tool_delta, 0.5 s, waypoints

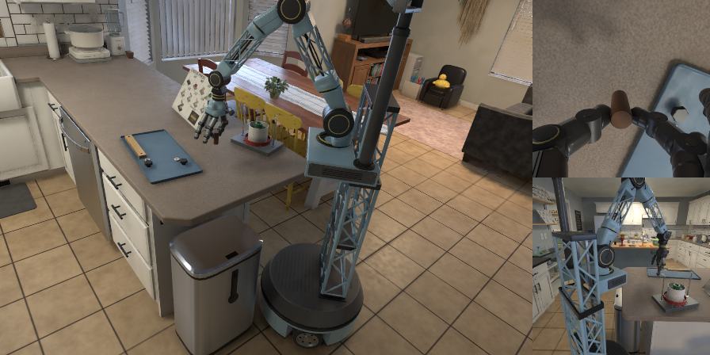R -179 764 1621, -4 100 -2, -63 -4 -78, 18, tips 0 -23 175, 30 99 175, 0 19 178, -30 99 175. Base. Camera 923, 5 52 85, 100 -10 0

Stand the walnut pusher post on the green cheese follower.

R514361454501500505485t500513495i500497501m500479492r500498501 B500500500
